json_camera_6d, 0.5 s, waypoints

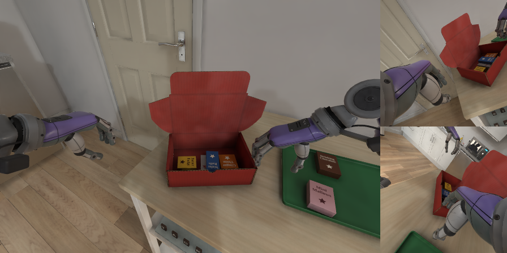R 223 98 431, 0 80 60, -96 -18 24, 73, tips 15 3 125, 21 90 125, 4 91 126, -12 91 122. L -211 52 406, 19 61 77, -39 77 -51, 26, tips 15 -26 125, 21 -67 125, 4 -67 125, -12 -68 121. Base. Camera 1197, 0 -80 -60
{"right": {"position": [0.223, 0.098, 0.431], "rotation": [-0.296, 0.574, -0.764, -0.955, -0.177, 0.237], "gripper": 0.073, "thumb": [0.015, 0.003, 0.125], "index": [0.021, 0.090, 0.125], "middle": [0.004, 0.091, 0.126], "ring": [-0.012, 0.091, 0.122]}, "left": {"position": [-0.211, 0.052, 0.406], "rotation": [0.903, 0.201, -0.379, -0.386, 0.767, -0.513], "gripper": 0.026, "thumb": [0.015, -0.026, 0.125], "index": [0.021, -0.067, 0.125], "middle": [0.004, -0.067, 0.125], "ring": [-0.012, -0.068, 0.121]}, "base": [0.000, 0.000, 0.000]}

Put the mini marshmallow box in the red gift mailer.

{"right": {"position": [0.350, 0.137, 0.402], "rotation": [-0.495, 0.517, -0.698, -0.869, -0.297, 0.396], "gripper": 0.073, "thumb": [0.015, 0.003, 0.125], "index": [0.021, 0.090, 0.125], "middle": [0.004, 0.091, 0.126], "ring": [-0.012, 0.091, 0.121]}, "left": {"position": [-0.211, 0.052, 0.406], "rotation": [0.904, 0.202, -0.378, -0.386, 0.766, -0.514], "gripper": 0.026, "thumb": [0.016, -0.025, 0.124], "index": [0.021, -0.067, 0.125], "middle": [0.004, -0.067, 0.125], "ring": [-0.012, -0.068, 0.121]}, "base": [0.000, 0.000, 0.000]}
